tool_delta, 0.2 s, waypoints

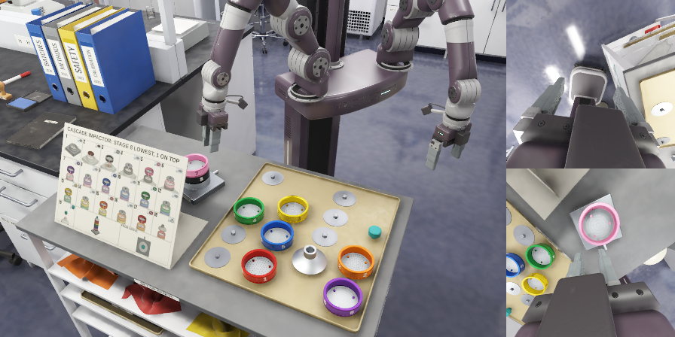R -156 718 1025, -16 98 -9, -53 -1 85, 30. L 539 770 990, 0 100 0, -87 0 -49, 94. Base. Camera 877, -2 62 78, 100 4 0

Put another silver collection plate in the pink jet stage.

R413460524502489488500 L501500500500500500500 B500500501
